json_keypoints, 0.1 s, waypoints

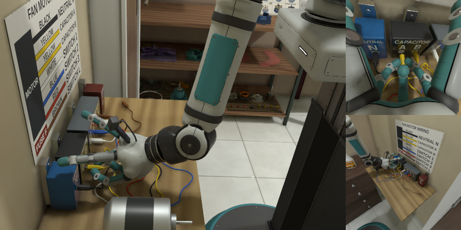R 627 276 50, 84 -21 -51, -51 -65 -57, 84, tips 0 -119 127, 112 -36 129, 6 8 145, 12 -17 93, -13 -4 145. Base. Camera 492 847 556, -4 -85 -53, -100 1 7
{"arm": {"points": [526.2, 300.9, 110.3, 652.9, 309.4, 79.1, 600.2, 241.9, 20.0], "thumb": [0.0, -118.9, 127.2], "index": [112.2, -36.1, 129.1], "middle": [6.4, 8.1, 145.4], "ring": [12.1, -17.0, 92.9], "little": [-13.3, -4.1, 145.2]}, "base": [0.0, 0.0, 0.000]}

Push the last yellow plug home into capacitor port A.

{"arm": {"points": [530.7, 300.3, 109.8, 653.6, 303.8, 74.4, 608.5, 246.3, 23.7], "thumb": [0.0, -118.9, 127.1], "index": [112.2, -36.0, 129.2], "middle": [0.1, 2.5, 140.8], "ring": [12.8, -16.8, 93.9], "little": [-4.8, 0.3, 140.3]}, "base": [0.6, 0.0, -0.001]}
